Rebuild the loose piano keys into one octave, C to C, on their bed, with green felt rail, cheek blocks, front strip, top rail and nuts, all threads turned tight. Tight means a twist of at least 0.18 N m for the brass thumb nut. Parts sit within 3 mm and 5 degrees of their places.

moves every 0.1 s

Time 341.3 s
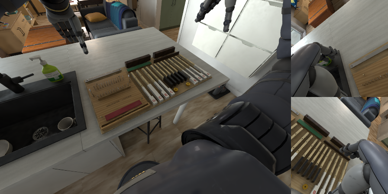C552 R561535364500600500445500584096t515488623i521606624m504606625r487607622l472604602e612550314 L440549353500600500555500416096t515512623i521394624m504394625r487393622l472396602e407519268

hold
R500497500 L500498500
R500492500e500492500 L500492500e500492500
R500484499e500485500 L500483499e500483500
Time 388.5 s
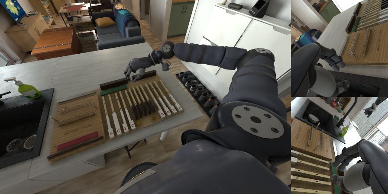C552 R485596357462592493408462491013t515533625i524561625m507561625r490541566l478539560e596555331 L350594277516596524450528418027t515474625i524432625m506432625r490460566l479461559e371552183

R528487533502483505500 L530512538499491500500
R524489529502485504500 L536514545498489500500e496499513
R517493520501490503500 L539515548498489500500e496498517
R509496511500494502500 L539515548499489501500e495499524
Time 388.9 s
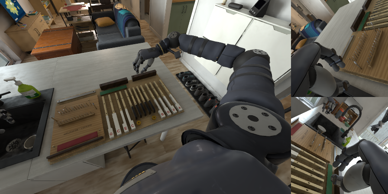C552 R494591367458590487414456474013t515533625i524561625m507561625r490541566l478539560e594557332 L365600296512597523463525411027t515474625i524432625m506432625r490460566l479461559e370552188

R504498504 L539515548499488501500e495499529
L539515548499488500500e495494536
L539515548498488500500
L539514548498488501500
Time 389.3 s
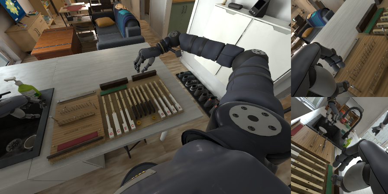C552 R495591368458590487414456473013t515533625i524561625m507561625r490541566l478539560e594557333 L382607316508597521478522405027t515474625i524432625m506432625r490460566l479461559e368550203

L539514549498488501500
L539515549499488501500
L538515549499488501500
R500500500 L538515549499488501500
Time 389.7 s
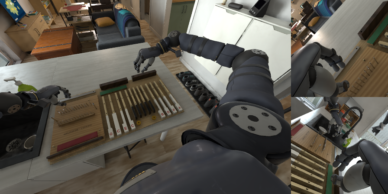C552 R495591368458590487414456473013t515533625i524561625m507561625r490541566l478539560e593557332 L399613337504598519494520402027t515474625i524432625m506432625r490460566l479461559e371548227

L537515549498488501500
L537515549498488501500e528517559
L538515549498487501500e534517557
L538515549499487501500e540516556
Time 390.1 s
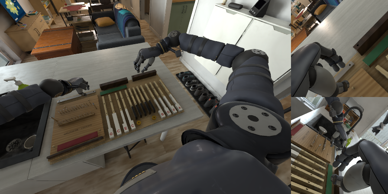C552 R495591368458590487414456473013t515533625i524561625m507561625r490541566l478539560e594557332 L415620357501599516511516402027t515474625i524432625m506432625r490460566l479461559e382555251

L538515549499488501500e547515554
L537515549498488501500e554517551
L538514549498487501500e563516547
L536515546499488502500e569522541
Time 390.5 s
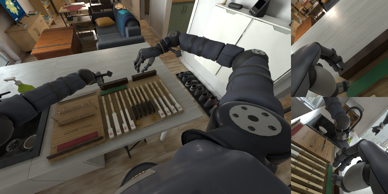C552 R495591368458590487414456473013t515533625i524561625m507561625r490541566l478539560e594557332 L432626377498599513527513405027t515474625i524432625m506432625r490460566l479461559e405562273

L531511541500490502500e571524533
L524510532499492501500e569520523
L515508521499494501500
L508505511500496501500
